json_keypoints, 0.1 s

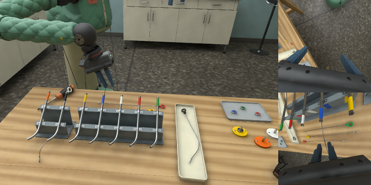R 814 -562 129, 33 18 -93, -75 -55 -37, 20. L 814 -66 384, 0 0 -100, 0 100 0, 110. Camera 1365 -1078 568, -51 67 -54, 79 62 2
{"right": {"points": [774.5, -583.9, 239.9, 829.2, -551.3, 136.2, 799.3, -573.3, 121.2]}, "left": {"points": [813.7, -65.8, 503.9, 813.5, -0.5, 384.0, 813.5, -130.5, 383.7]}}

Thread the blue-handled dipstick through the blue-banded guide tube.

{"right": {"points": [774.4, -584.0, 239.8, 829.1, -551.3, 136.1, 799.2, -573.3, 121.1]}, "left": {"points": [813.6, -66.0, 503.8, 813.5, -0.8, 383.9, 813.5, -130.8, 383.7]}}
